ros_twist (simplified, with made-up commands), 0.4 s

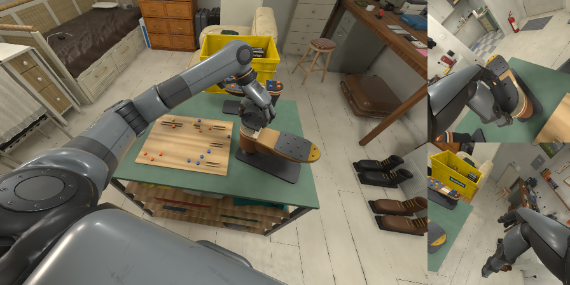R 505 -336 1282, 0 0 -100, 100 0 0, 96, tips 17 -13 122, 29 106 123, 6 107 125, -18 107 121. L 574 49 943, 1 1 -100, 14 99 1, 74, tips 16 -1 124, 28 -91 124, 6 -92 124, -13 -42 56. Base. Head 21 53. Camera 120 26 1365, 57 22 -79, 36 -93 0

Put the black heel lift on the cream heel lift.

right_twist: {linear: {x: 0.000, y: 0.000, z: 0.000}, angular: {x: 0.00, y: 0.00, z: 0.00}}
right_gripper: {position: 0.096}
right_thumb: {thumb_x: 0.000, thumb_y: 0.000, thumb_z: 0.000}
right_index: {index_x: 0.000, index_y: 0.000, index_z: 0.000}
right_middle: {middle_x: 0.000, middle_y: 0.000, middle_z: 0.000}
right_ring: {ring_x: 0.000, ring_y: 0.000, ring_z: 0.000}
left_twist: {linear: {x: -0.005, y: -0.007, z: -0.019}, angular: {x: 0.00, y: 0.00, z: 0.00}}
left_gripper: {position: 0.060}
left_thumb: {thumb_x: 0.000, thumb_y: 0.000, thumb_z: 0.000}
left_index: {index_x: 0.000, index_y: 0.000, index_z: 0.000}
left_middle: {middle_x: 0.000, middle_y: 0.000, middle_z: 0.000}
left_ring: {ring_x: 0.000, ring_y: 0.000, ring_z: 0.000}
cmd_vel: {linear: {x: 0.000, y: 0.000}, angular: {z: 0.000}}
head: {pan: 0.00, tilt: 0.00}
